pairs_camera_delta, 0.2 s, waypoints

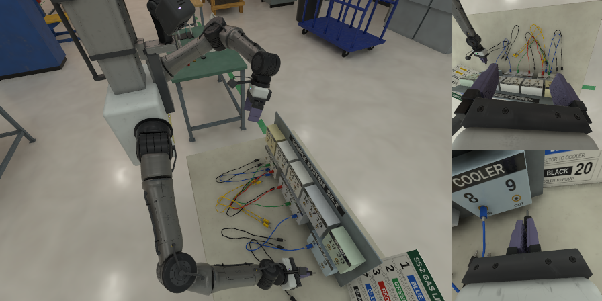R 299 471 829, 90 20 38, 12 73 -67, 6. L 95 -141 803, -22 84 50, -6 -52 85, 94. Base. Camera 1033, -6 -67 -74

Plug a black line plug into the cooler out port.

R: position x=+6 y=-6 z=+0 rotation rx=-0.4 ry=-4.3 rz=-4.8 grip=-6 | L: position x=+0 y=+0 z=+0 | base forward=+0 left=+0 turn_left=+0.0
